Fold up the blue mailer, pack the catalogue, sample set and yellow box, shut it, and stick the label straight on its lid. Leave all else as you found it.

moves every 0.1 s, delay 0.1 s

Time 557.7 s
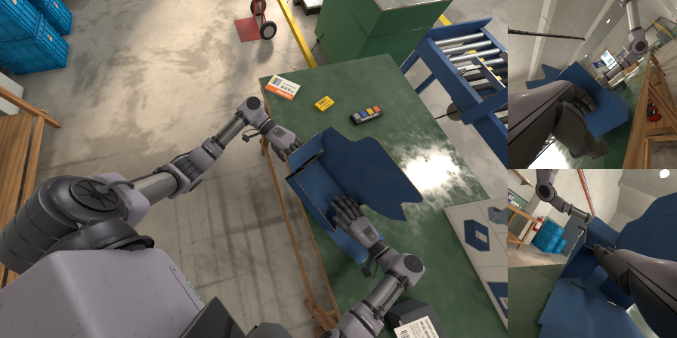C568 R582693270461580546461440570028t554605574i530643597m505653602r480644597l456621587e552646186 L537668320547576455445565552057t515491624i523420625m505417625r486415622l464415609e449642297

R493508498496501496500t496500501 L513515479507500508500t500498500m500494501r500502500l500502500
R494505498t496500501l501495505 L514517478509501510500i501493501
R495504500t495501501 L513517480512501512500t500498500i500497501m500499501r500502500l501503500
R496503501t496501501l500501498 L509517486515501514500i500501500r500504500l501503500
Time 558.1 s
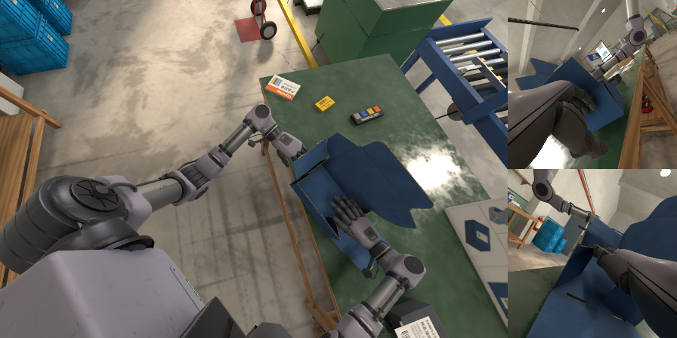C568 R581692270462581545460442571029t552604575i530643597m505653602r480644597l457617591e551646185 L541673315539584462439555557059t515490624i524417625m505415626r486416622l464417609e454644292

Rt499501500l499504495 L505516495516501515500t500491499i499507499m500505499r501507500l501507500
Rt504500499l499505494 L502516499516500517500t501477497i499514499m500506499r501507500l501506500
L500517500514501517500t501476496i499514499m500507499r501506500l501506500
Rt502500499 L498516502505503516500t502469491i498519496m500511498r501507500l501506500
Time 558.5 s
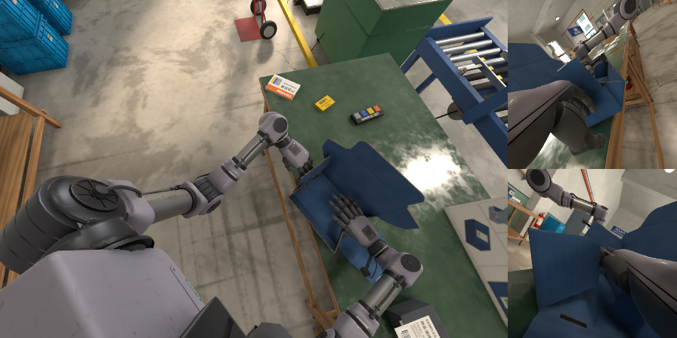C568 R581692270464582544460444572028t554604575i530643597m505653602r480644597l456621586e549647185 L542680314518597482430526566034t516475623i523428625m505423625r487424622l466424609e465646282

Rt502500500 L495515504496504515500i499515496m500511498r501508499l502507500
Rt501500500 L494514506490505514500t502482493i499514496m500511498
R499501500 L495512504487505512500t501494499i499507499m500508499r501507500l501507500
Rt501500500 L497505502492503507500t500500501i500505500m500504500
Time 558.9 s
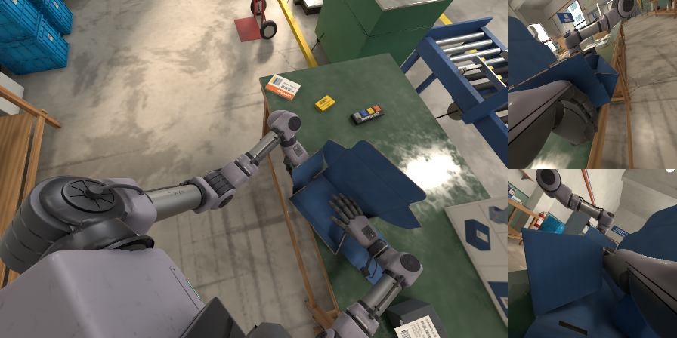C568 R581692270464583544459444572029t556604574i530643597m505653602r480644597l456622585e549647185 L539687315496596473430516569000t517451616i521443622m505437622r487432621l467431609e474641285

Rt499500500 L499500501t499506503i500503500m500501501r501507500l502507500
L499498500t499511505i500499501m500499502
L499497500t499513505i500497502m500498502r500505500l501505500
L500497500t500502502i500501501m500501501
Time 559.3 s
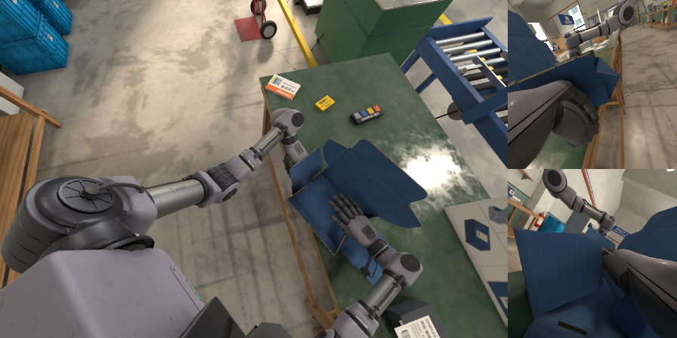C568 R581692270464583544459444572029t555604574i530643597m505653602r480644597l456622585e549647185 L539687316491595469430517570001t516457620i521444623m505439624r488439622l469438609e477638289

Rt499500500 L500496500t501486495i499509497m500506498r500504500l501504500
Rt499501500 L500495500t503473488i499516494m500509497
Rt501500500 L499496500t504474486i499515493m500509496r500504500l501503500
Lt503483492i499513495m500505499l501503500
